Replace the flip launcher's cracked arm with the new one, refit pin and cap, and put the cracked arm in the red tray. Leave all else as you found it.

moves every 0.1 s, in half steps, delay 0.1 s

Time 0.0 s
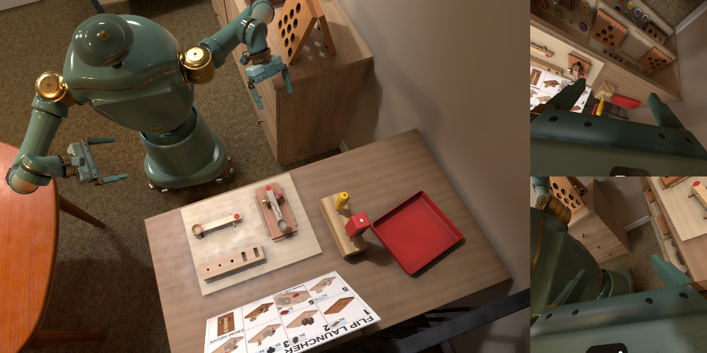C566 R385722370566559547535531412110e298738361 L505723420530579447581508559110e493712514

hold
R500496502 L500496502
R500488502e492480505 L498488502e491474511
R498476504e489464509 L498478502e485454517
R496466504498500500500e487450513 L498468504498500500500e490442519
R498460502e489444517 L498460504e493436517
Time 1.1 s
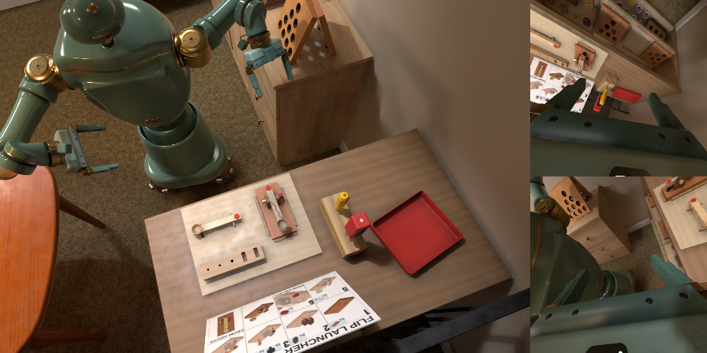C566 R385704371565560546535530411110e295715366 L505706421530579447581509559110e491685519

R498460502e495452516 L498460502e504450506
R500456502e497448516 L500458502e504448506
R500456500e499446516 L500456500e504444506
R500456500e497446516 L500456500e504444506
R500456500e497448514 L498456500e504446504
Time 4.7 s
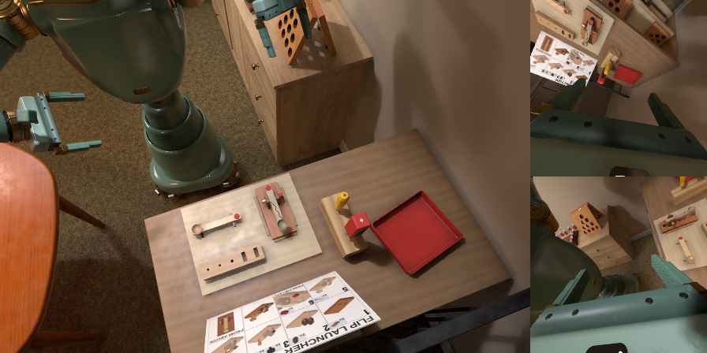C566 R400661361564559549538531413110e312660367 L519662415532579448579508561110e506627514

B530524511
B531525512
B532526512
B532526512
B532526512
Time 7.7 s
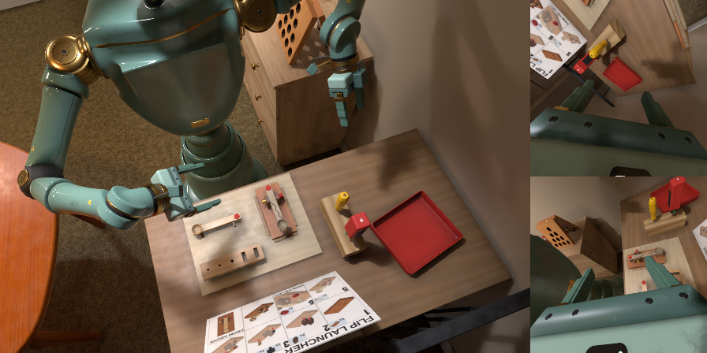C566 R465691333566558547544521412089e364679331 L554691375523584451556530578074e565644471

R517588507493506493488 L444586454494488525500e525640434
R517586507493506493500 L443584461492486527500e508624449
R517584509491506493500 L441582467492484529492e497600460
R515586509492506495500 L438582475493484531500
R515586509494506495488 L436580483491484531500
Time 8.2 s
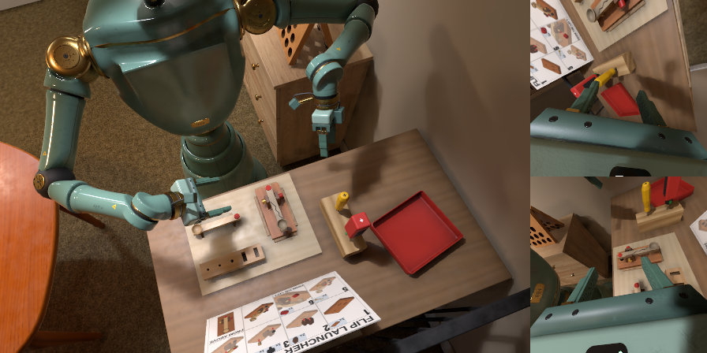C566 R470714335572557540540512409077e362692337 L538713365508585448535546581066e568674458

R515586509493506493500 L437578491491482533500
R517586509493506493490 L436578499491482533490
R517584509493506493500 L436576501491482533500
R519584508494506495500 L438576501491482533500
R523580510494506495500 L442572497493482533500
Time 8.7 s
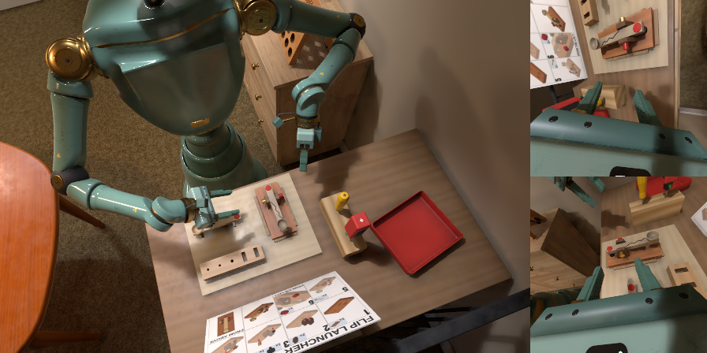C566 R474735337577554534537505407055e364702343 L523731364494581442509559581056e563687459

R531574513494506495491 L447566492493484533489e455568518
R539560515 L458560479491484533500
R544546516 L471554468491484531500
R537530513 L483540469494488523500
R527520510 L490524479497492514500
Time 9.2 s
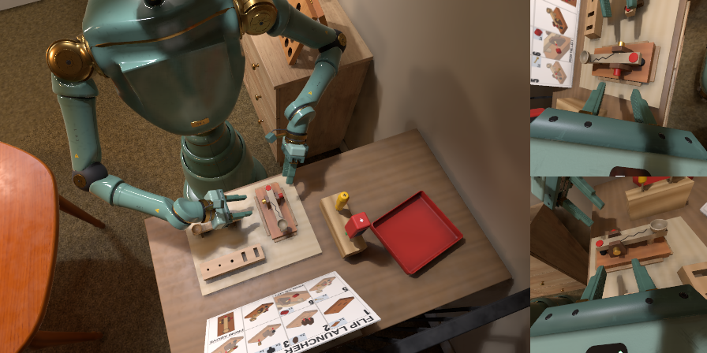C566 R484751341580553530534501406046e373711350 L512748358480572434478562575045e551706461

R512508505 L495508490497496506500
hold
L500498500500500500500
hold
hold
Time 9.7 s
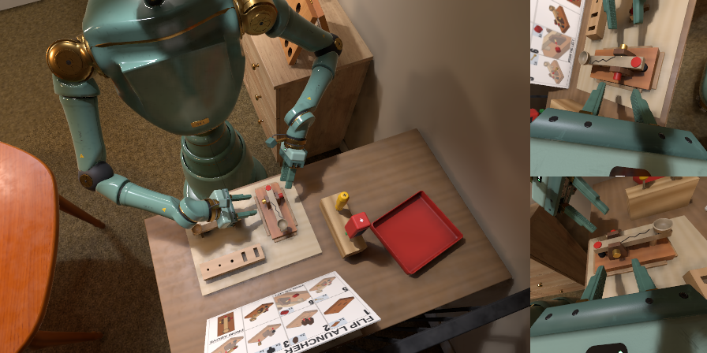C566 R486753341580553529534501406046e375712350 L511749357479571433475562574045e549707461

hold
hold
R515508507500500500488 L493510485498502502488
R529516512 L488520471
R535520515500500498500 L485526467498502502500
R533518513 L488524471
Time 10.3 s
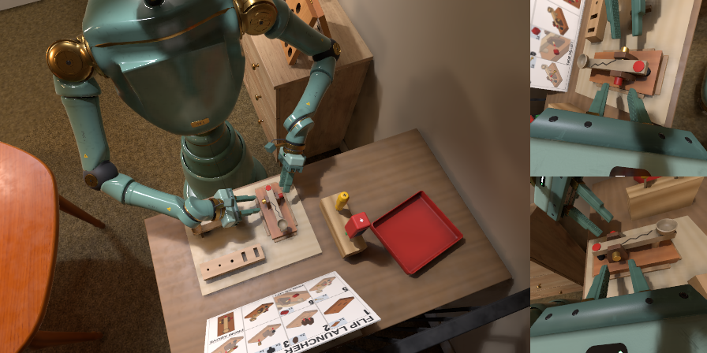C566 R491755343580552530534501406034e380713351 L509753352477570432475563574033e547711457

R525514512 L490518479
R515508507 L495512486
R506504501
hold
R500500500
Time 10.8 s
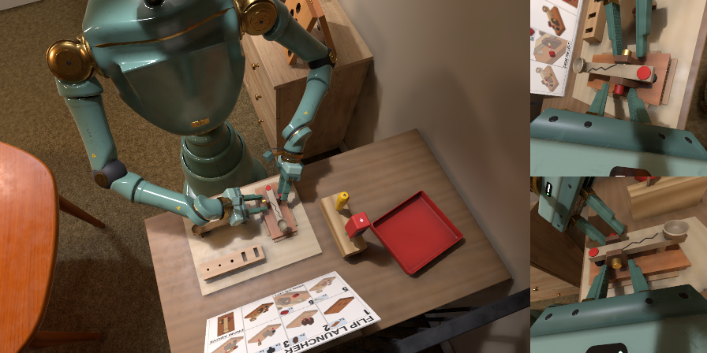C566 R495758344580552529534501406034e384714352 L508756348477570432475563574033e545713454

R498500500498500500466 L498498500500500500466
hold
hold
L500500502
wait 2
R500498500
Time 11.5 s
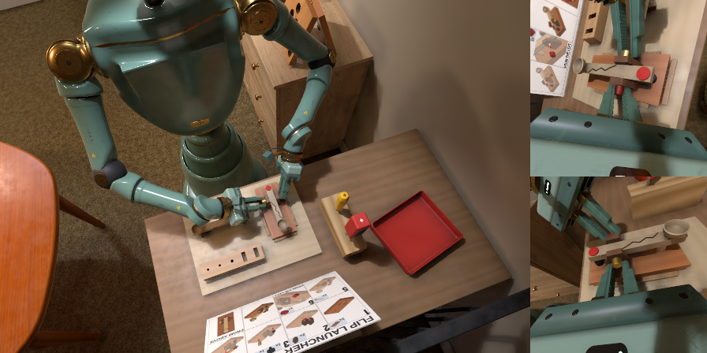C566 R494758344580553529534500406015e384714352 L508755348477570432475563573015e545714454

hold
hold
R500496500
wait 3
R496498498 L504500502
R494498497 L508500503
L515500507
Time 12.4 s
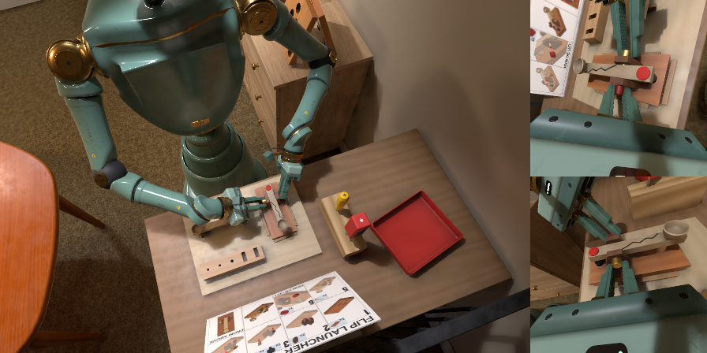C566 R494758344580553529534500406015e384714352 L508755348476570432475563573015e545713454

L517498509500498500500
R498498500 L515498511504490506500
L511498513511480511500
L507500515513472515500
L507500517513470515500
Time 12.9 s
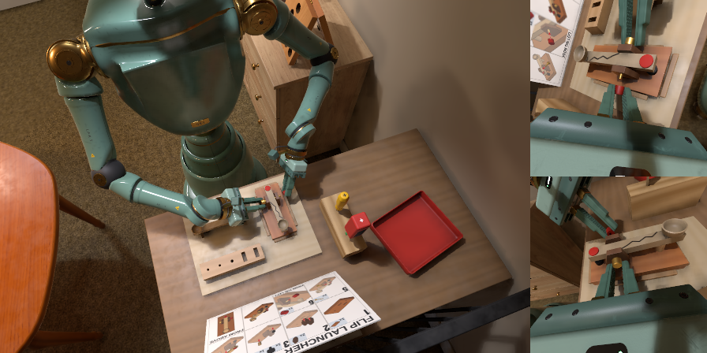C566 R494758344580553529534500406015e383714352 L512755351480572434465558574015e546712456

L507500517515470515500
L505500518515470517500e483516507
L503502518515470517500
L502504522515470515500
L500504522513470515500
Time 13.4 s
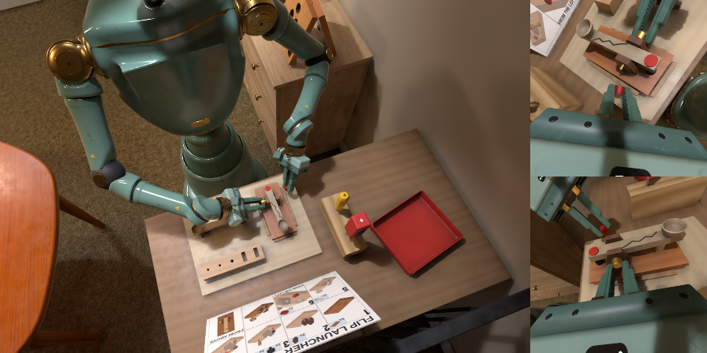C566 R494757344580553529534500406015e383714352 L514756356487579440435539566015e541716459

L498506524513470515500
L496508524515470517500
L496508524515470517500
L496508524515470515500
L494506525515470515500
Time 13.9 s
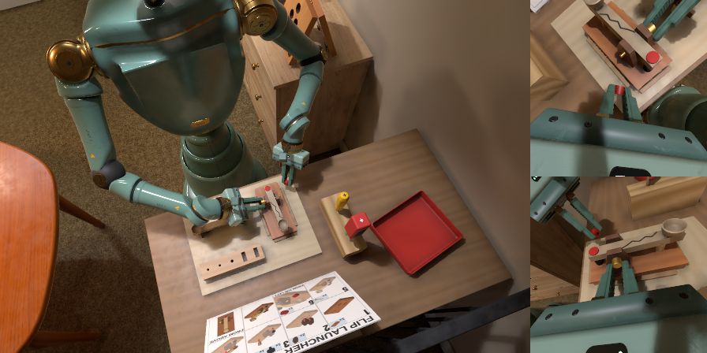C566 R494757344580553529534500406015e383714352 L513758362490584447415521549015e537718461

L494508523515470517500
L496510522515470517500
L498520518515470515500
L497528514513472515500e472516502
L497528508509480511500
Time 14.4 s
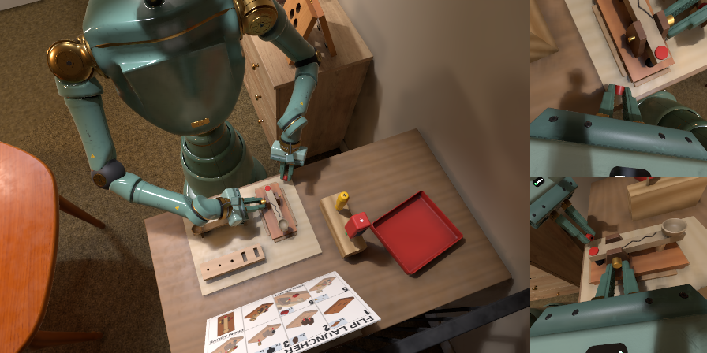C566 R494757344580553529534500406015e383714352 L512762367490590456403502525015e532722462

L498522504504488506500
L500516502
L500510502
hold
hold
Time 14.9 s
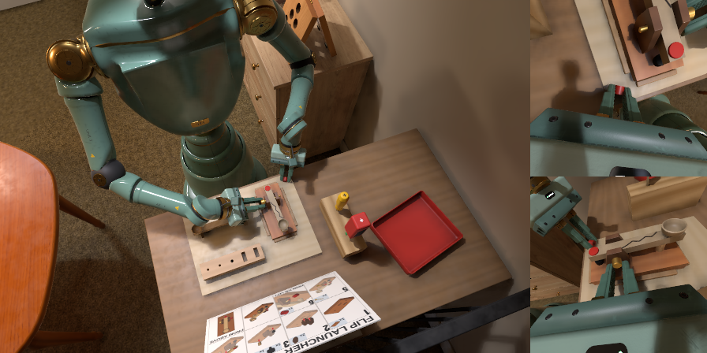C566 R494757344580553529534500406015e383714352 L512765368491590457402499520015e530723462

hold
L500502502
L500500502502500500519
hold
L500498500
hold
L500496500
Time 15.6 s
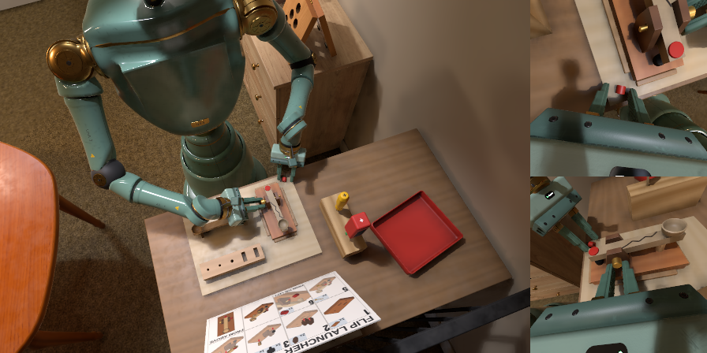C566 R494757344580553529534500406015e383714352 L512765368491590458402499520034e530723462

L500480506498496500500
L503462508496490500500
L502444504492484501500
L501434492490480499507
L497436462490474499500
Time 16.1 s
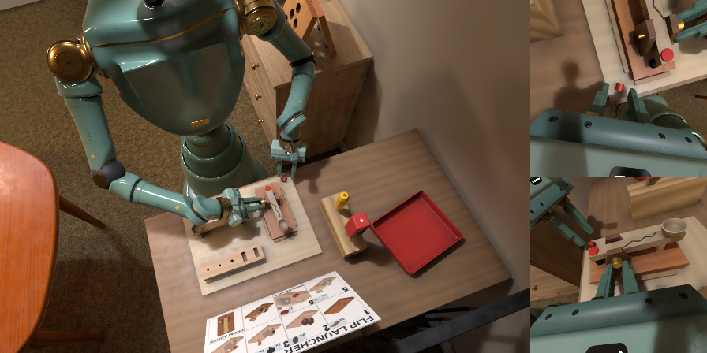C566 R494757344580553529534500406015e383714352 L512756368494589454401499512034e530722463

L490446433488468499505
L481460415486466499500
L477470414486468499500
L469484414486468499500
L463496419488470499500
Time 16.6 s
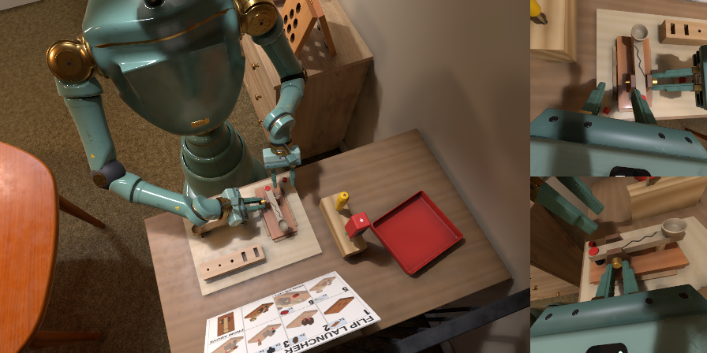C566 R494757344580553529534500406015e383714352 L509745350509583444401500484046e516730443

L465504437490478499500
L476504458492486499500
L488502481496492498500
hold
hold
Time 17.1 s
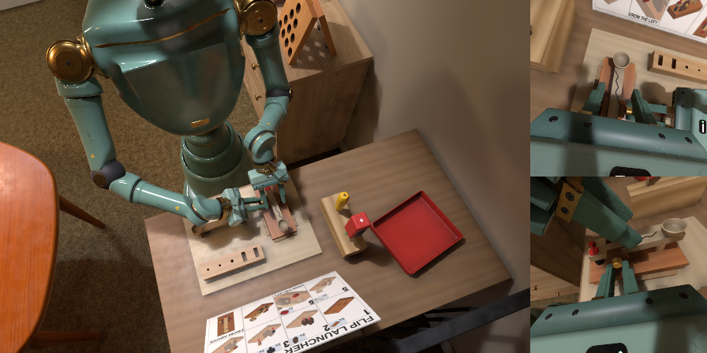C566 R494757344580553529534500406015e383714352 L503745338518579441405499469046e508732434

hold
hold
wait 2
L505514490498498500492
L512528477498496498500
L514532471498496498500
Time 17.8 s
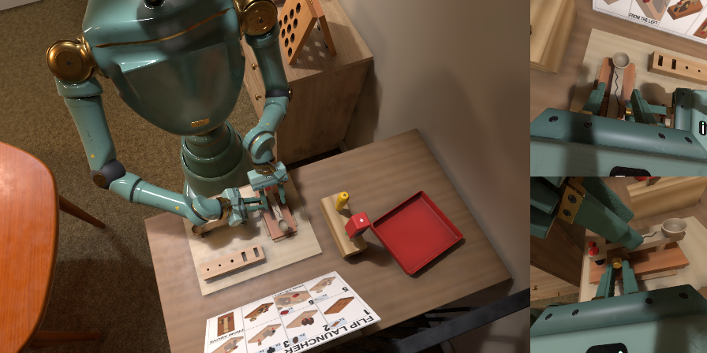C566 R494757344580553529534500406015e383714352 L503746337519579441405499468038e508732434

L510530475498498498500
L507522483
L505514490
hold
hold
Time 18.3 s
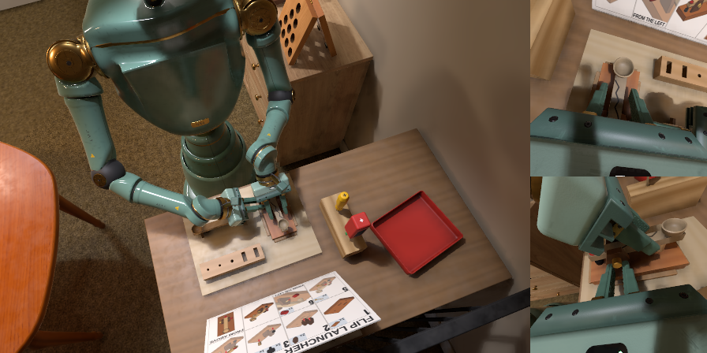C566 R494757344580553529534500406015e383714352 L506754331521578440406499466038e511731431

hold
L500500502500500500462
hold
hold
hold
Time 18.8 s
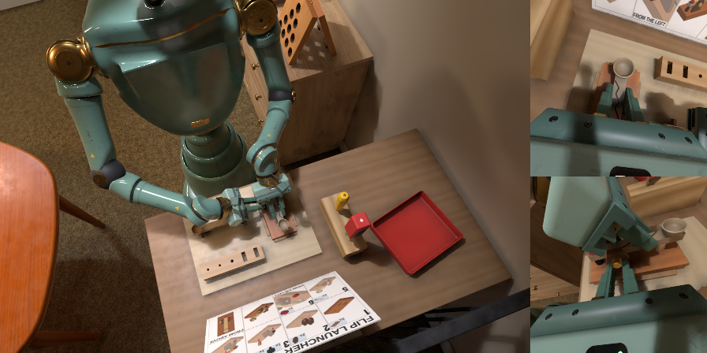C566 R494757344580553529534500406015e383714352 L506754331521578440406499466020e511731432

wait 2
R490498497
R477498494
R465498489
R457498486
R455500486
R455500486
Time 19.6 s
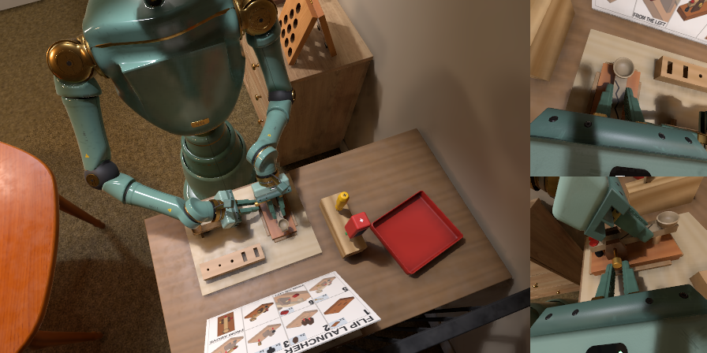C566 R486757341580553529534500406015e375713351 L506754331521578440406499466020e511731432

R453496486
R446492482 L498496500
R434484477 L498482500
R422474474 L500466500
R416464475500502500500 L496452500
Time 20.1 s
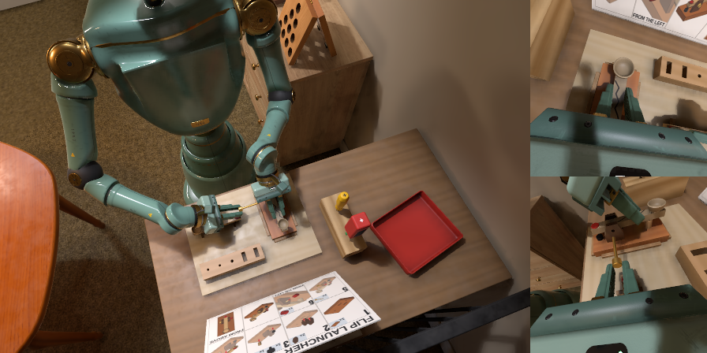C566 R471755336580553529534500406015e361710351 L506752331521578440406499466020e510731431

R412456479500504502500e422474506 L490444499500502500500
R410448483500508502500 L480456500500514500500
R408442486500510504500 L470478499500530500500
R408438486500512504500 L462492499500538500500
R411438487500512504500 L460496499500540500500
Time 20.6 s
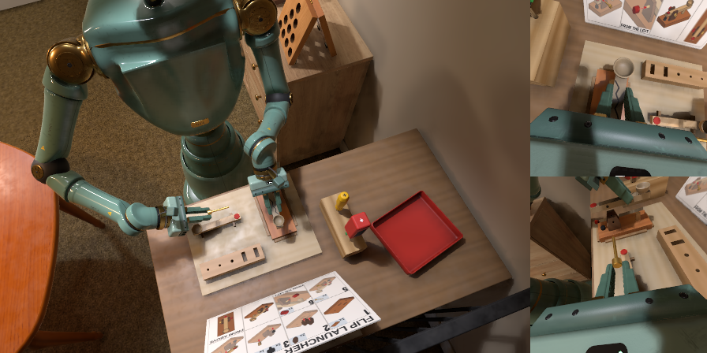C566 R448742331581555523527500404015e339700354 L501742331513578438402500480020e511730428

R411440487500510502500 L456496502500538500500
R417442487500510502500 L456498502500538500500
R435454489500508502500 L456498502500540500500
R459470493500506502500 L458498503500540500500e532488493
R480486498 L456498504500538502500
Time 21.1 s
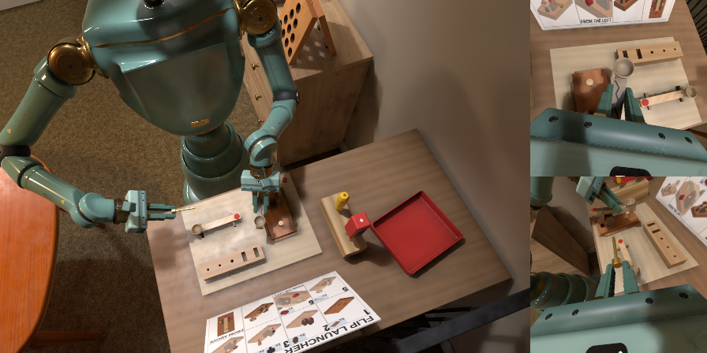C566 R428729328581557515518501402015e323687359 L489742331491578438401501515020e517728428

L456500504500538502500
L456502504500540500500
L456502504500540500500
L454504506500538500500
L451506508500538500500
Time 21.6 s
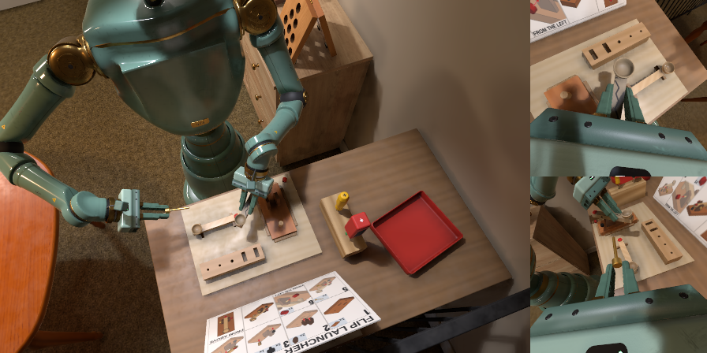C566 R426728327581557515517501401015e322687360 L478743332470578445413501548020e522725424

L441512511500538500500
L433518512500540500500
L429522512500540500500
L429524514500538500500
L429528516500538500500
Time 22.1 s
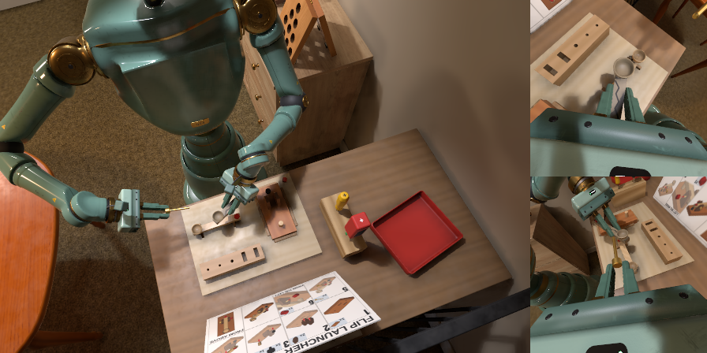C566 R426728327581557515517501401015e322687360 L463747335455578457432501574020e520725419

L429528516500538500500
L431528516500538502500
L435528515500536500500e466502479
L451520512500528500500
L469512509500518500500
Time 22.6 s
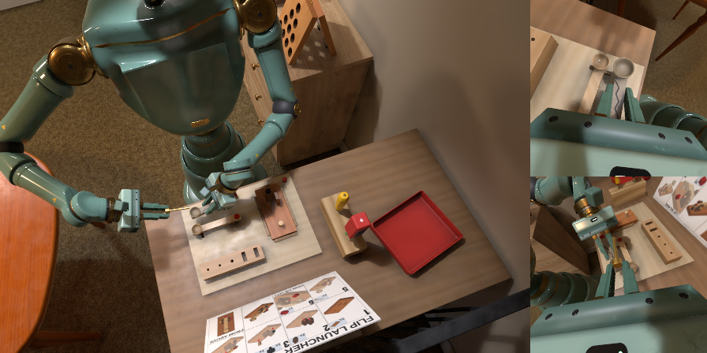C566 R426728327581557515517501401015e322687360 L445755338444579475461501592020e513724413

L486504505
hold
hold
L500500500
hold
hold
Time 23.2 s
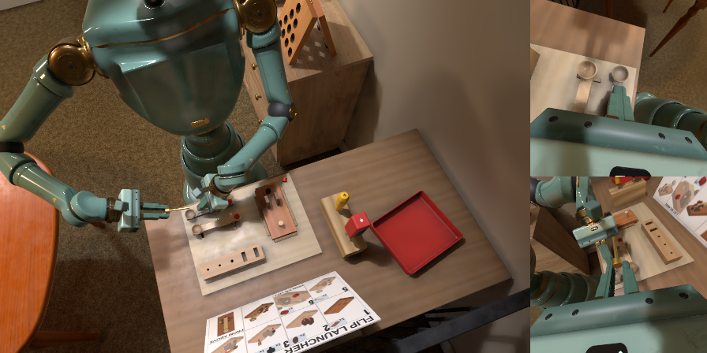C566 R426728327581557515517501401015e322687360 L441756339442579479468501595000e510724411

hold
L517494487500502500520
L534490469498502502540
L549492456
L552498453498502502515
L545500460
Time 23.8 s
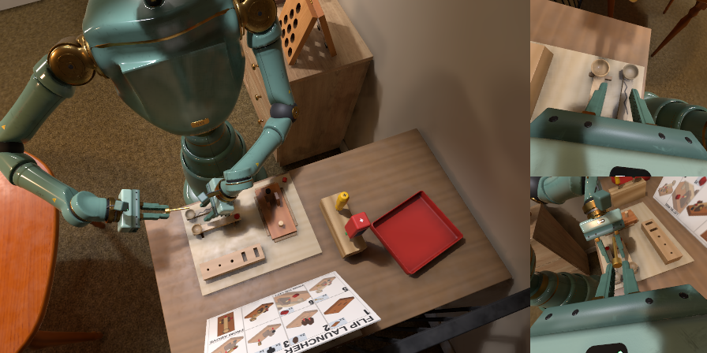C566 R426728327581557515517501401015e322687360 L449755332441578479469502595048e514721407

L532504471
L515502487
L506500496
hold
hold
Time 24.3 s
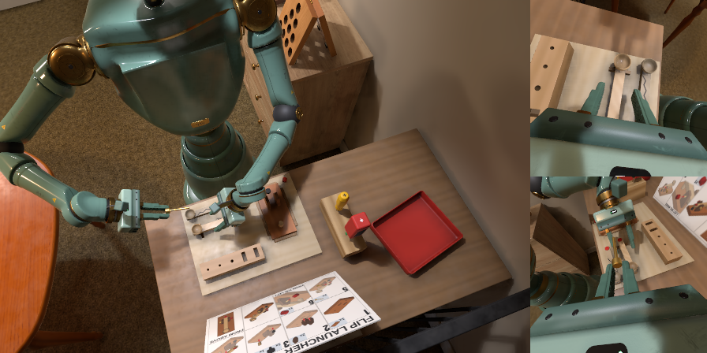C566 R426728327581557515517501401015e322687360 L454756327440578480470502595048e515719405

hold
L488514497500498500489
L477530494502498500500
L473532494
L480526496
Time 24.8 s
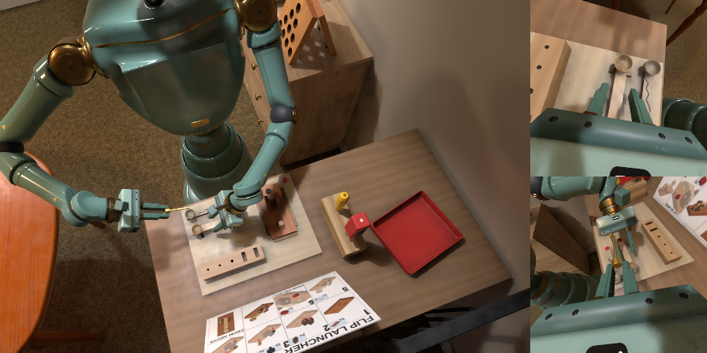C566 R426728327581557515517501401015e322687360 L451760326441578480469501595037e511720404

L486520497
L490514497
L494506499
hold
hold
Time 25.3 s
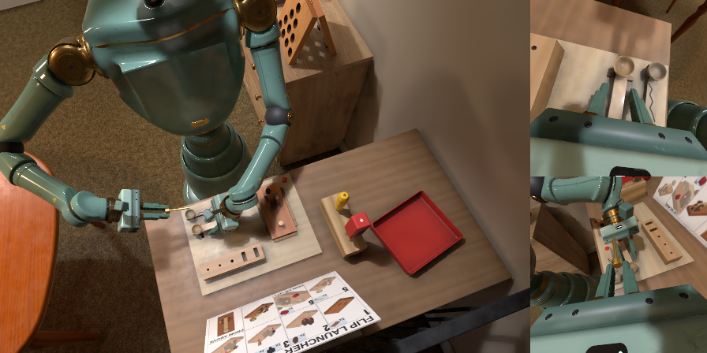C566 R426728327581557515517501401015e322687360 L448764325441578480469501595037e508720403

L500500502500498500463
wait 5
L500498500
hold
L500496500
hold
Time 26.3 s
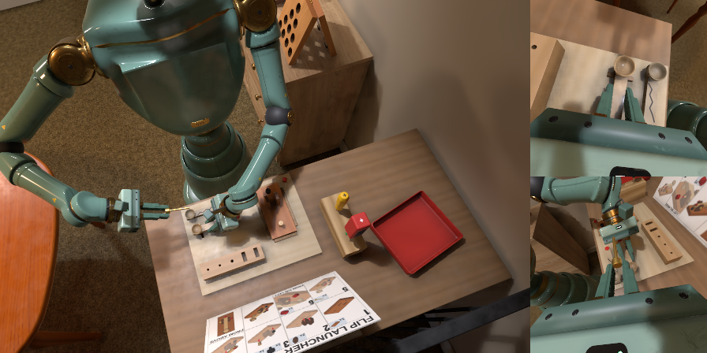C566 R426728327581557515517501401015e322687360 L448764325441578479468501595020e508720404

hold
hold
L502480500
L502460500
L508444501
L516438503500496500500e520492500
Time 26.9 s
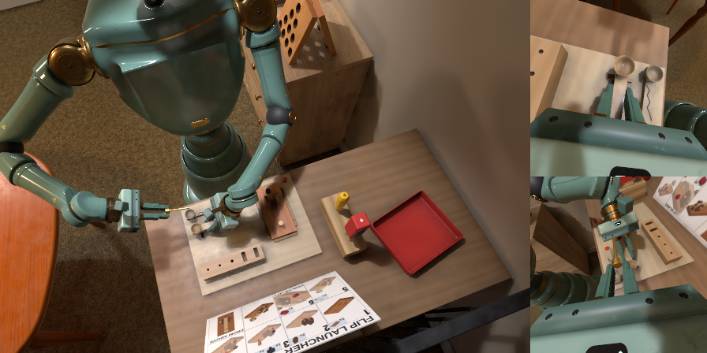C566 R426728327581557515517501401015e322687360 L449759325441578479468501595020e510720403

L530448503500482500500
L539464505500468500500
L548476504500462500500
L554480503500460500500
L559482505502460500500
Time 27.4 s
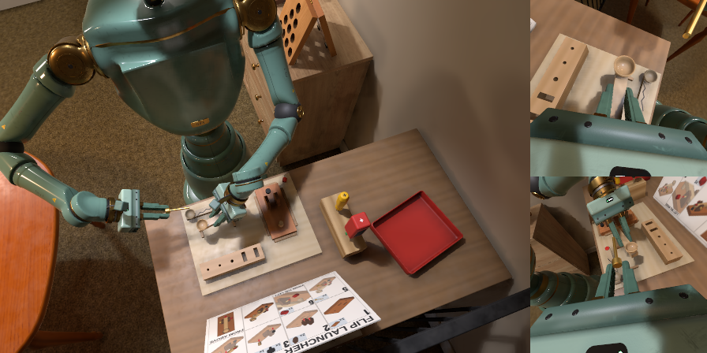C566 R426728327581557515517501402015e322687360 L458747326447578466447501585020e518721410

L559482507502460500500
L559482507500462500500
L557484507500462500500e511512535
L557486507500460500500
R504502502 L555490505500460498500
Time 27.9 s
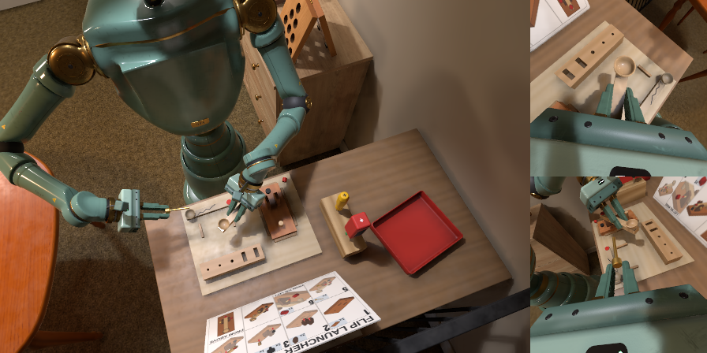C566 R426728327581557515517501401015e322687360 L472743328460578451423501564020e523722417

R524514504500496498500 L553494506500460498500
R547530508500494498500 L551496506502460500500
R571546512500492498500 L549500506502460500500
R588556517500490498500 L547502504500460500500
R594560518500490496500 L545504504500460500500
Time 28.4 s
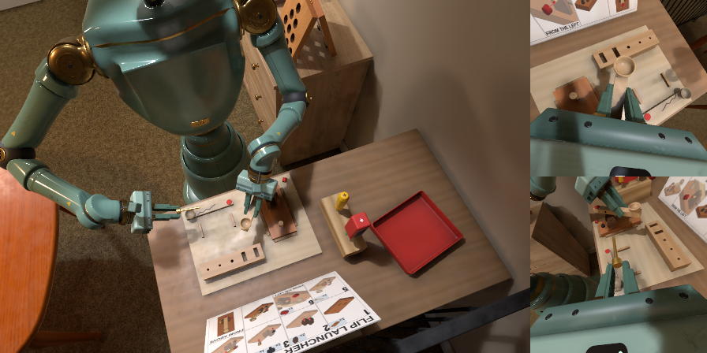C566 R437735329581556519522501403015e334697355 L487742329482578440404500529020e522725425

R594560518502490496500 L543506506500460500500
R594560518502490496500 L541506507500462500500
R594560518500490498500 L543508506500460498500
R590554519498492498500 L543508504500460498500
R582542517500494498500 L541510507500460500500
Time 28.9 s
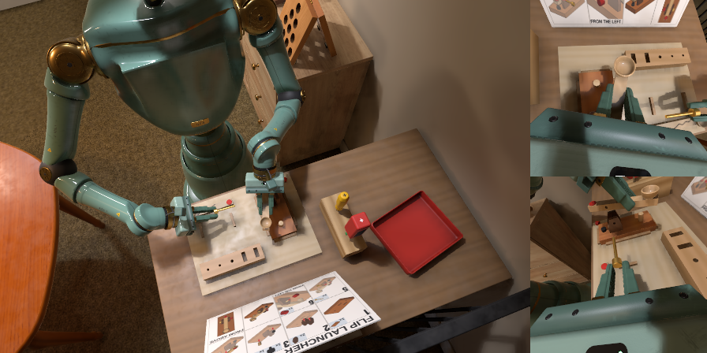C566 R462751334580553528532501405015e357710352 L498743330504578437400500493020e516729428

R570528518 L537510507500464500500
R558520519 L529514508500470500500
R543512514 L518514504500482500500
R527506510 L506514501
R512502505
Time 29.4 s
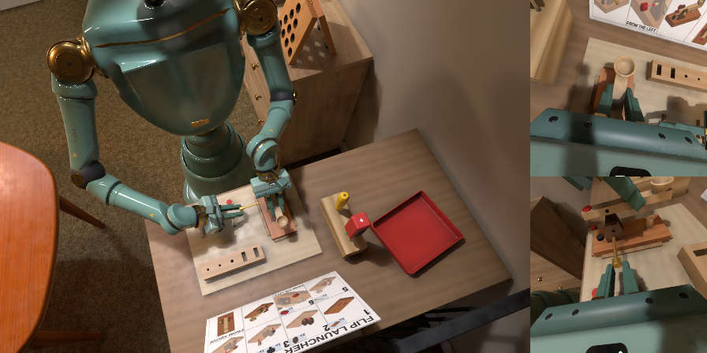C566 R478757338580552530534501406015e370713352 L506746331519578440405499469020e512730430

L498504502
R500498500
L500500500
hold
hold
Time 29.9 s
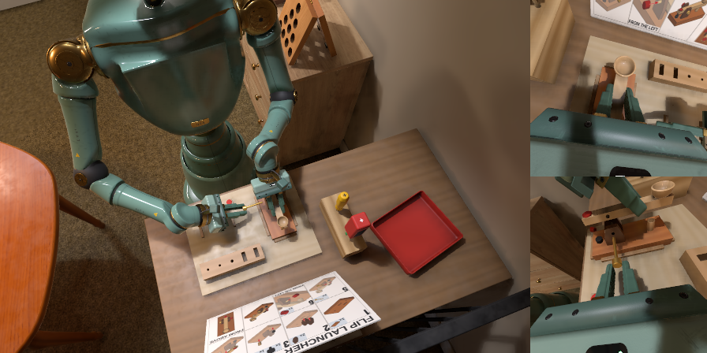C566 R479757339580552529534501406015e370713352 L506747331519578440405499469020e512730430

hold
R502500502500500496500 L500506502498498498500
R506502503501500494500 L500516500498498496500
R508502503 L500526500498498496500
R508500503 L500528500
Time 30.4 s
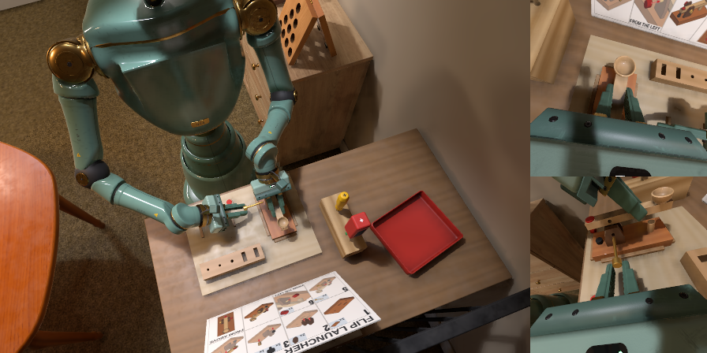C566 R480758339581550530534501406015e371714353 L506751331521577439405500468020e512730431

L500524502
R502498502 L500516502
hold
hold
hold
